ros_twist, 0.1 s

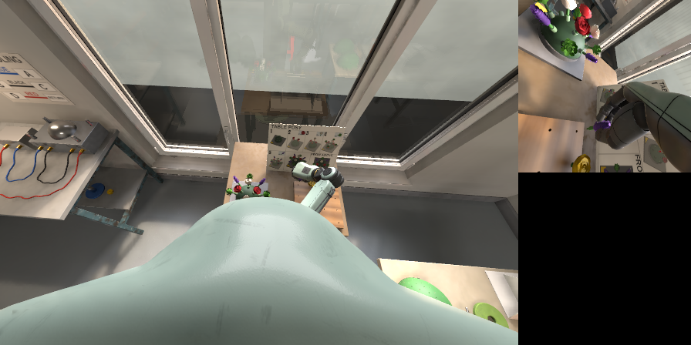R 552 -201 101, 29 -18 -94, 52 85 0, 14, tips 19 39 149, 31 71 151, 8 72 150, -13 51 67. Base. Camera 96 3 943, 49 3 -87, 6 -100 0

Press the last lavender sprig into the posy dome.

twist: {linear: {x: -0.058, y: 0.146, z: 0.040}, angular: {x: -0.25, y: 0.15, z: 0.08}}
gripper: {position: 0.000}
thumb: {thumb_x: 0.000, thumb_y: 0.000, thumb_z: 0.000}
index: {index_x: 0.000, index_y: 0.000, index_z: 0.000}
middle: {middle_x: 0.000, middle_y: 0.000, middle_z: 0.000}
ring: {ring_x: 0.000, ring_y: 0.000, ring_z: 0.000}
cmd_vel: {linear: {x: 0.000, y: 0.000}, angular: {z: 0.00}}
